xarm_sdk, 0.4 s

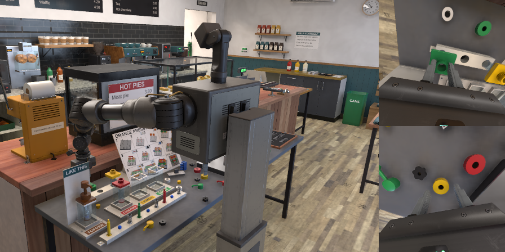R 383 -382 46, 0 0 -100, 70 -71 0, 58. L 621 275 127, 0 0 -100, 6 -100 0, 29. Base. Camera -676 1013 856, 62 -73 -29, -75 -66 3
right.set_servo_cartesian([383.2, -381.5, 46.3, -179.9, 0.0, 44.5])
right.set_gripper_position(445)
left.set_servo_cartesian([620.7, 274.6, 127.5, -179.8, -0.2, 3.6])
left.set_gripper_position(221)
base.move(0.0, 0.0, 0.0)

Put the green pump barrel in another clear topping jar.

right.set_servo_cartesian([383.1, -381.6, 46.4, -179.9, 0.0, 44.5])
left.set_servo_cartesian([618.7, 268.9, 183.3, -179.9, -0.3, 3.6])
left.set_gripper_position(182)
